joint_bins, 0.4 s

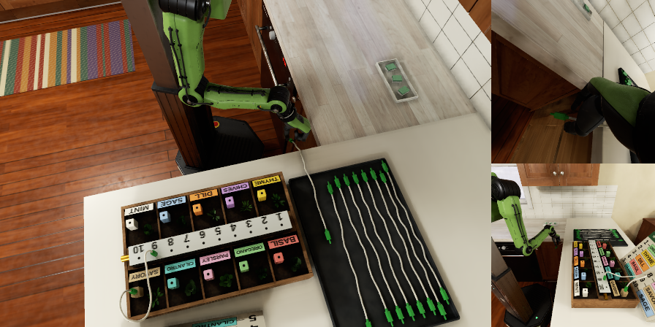R joints -10 4 109 -71 -16, 401 -194 888, -11 -23 -97, 96 23 -17, 16, tips 15 25 125, 15 69 125, 6 44 75, -10 40 66. Torso joints 876. Base. Camera 381 -816 1934, -12 42 -90, 98 22 -2

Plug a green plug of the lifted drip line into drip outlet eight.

131 125 121 125 132 44 128 128 128 128 128 128 128 128 128 128 128 128 128 128 128 128
